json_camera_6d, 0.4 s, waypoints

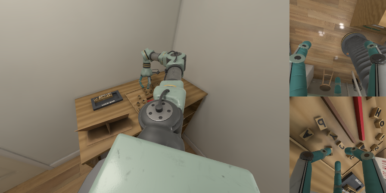R 13 -85 799, -1 90 44, -58 35 -74, 41, tips 0 -28 146, 25 15 147, -25 14 147. L -429 324 125, 0 73 68, 27 -66 70, 142, tips 0 82 147, 71 -41 147, -71 -41 147. Base. Head -74 43. Camera 1411, 0 -73 -68
{"right": {"position": [0.013, -0.085, 0.799], "rotation": [0.815, 0.260, -0.517, -0.579, 0.349, -0.737], "gripper": 0.041, "thumb": [0.000, -0.028, 0.146], "index": [0.025, 0.015, 0.147], "middle": [-0.025, 0.014, 0.147]}, "left": {"position": [-0.429, 0.324, 0.125], "rotation": [-0.962, -0.188, 0.200, 0.274, -0.657, 0.702], "gripper": 0.142, "thumb": [0.000, 0.082, 0.147], "index": [0.071, -0.041, 0.147], "middle": [-0.071, -0.041, 0.147]}, "base": [0.000, 0.000, 0.000], "head": [-1.292, 0.751]}

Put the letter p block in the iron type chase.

{"right": {"position": [0.098, -0.092, 0.813], "rotation": [0.685, 0.229, -0.692, -0.724, 0.323, -0.610], "gripper": 0.041, "thumb": [0.000, -0.027, 0.146], "index": [0.025, 0.015, 0.147], "middle": [-0.024, 0.014, 0.146]}, "left": {"position": [-0.429, 0.324, 0.125], "rotation": [-0.962, -0.189, 0.199, 0.274, -0.658, 0.702], "gripper": 0.142, "thumb": [0.000, 0.082, 0.147], "index": [0.071, -0.041, 0.147], "middle": [-0.071, -0.041, 0.147]}, "base": [0.000, 0.000, 0.000], "head": [-1.292, 0.751]}
